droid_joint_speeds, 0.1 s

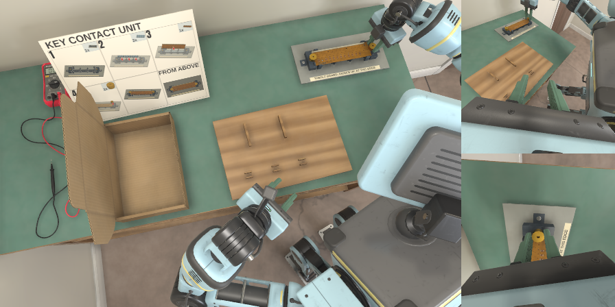R joints 125 51 -80 73 -93 100 117, 609 -413 48, 0 0 -100, -100 10 0, 24. L joints 99 49 -10 128 -61 94 2, 367 185 267, 14 -78 -61, -98 -18 0, 40. Torso joints 284. Base. Camera 352 355 1049, 20 -14 -97, -55 -83 1

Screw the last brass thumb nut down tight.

[0.07, 0.02, -0.12, 0.01, 0.07, -0.05, 2.17, 1.00, 0.00, 0.00, 0.00, 0.00, 0.00, 0.00, 0.00, 0.64, 0.000, 0.000, 0.000, 0.00]
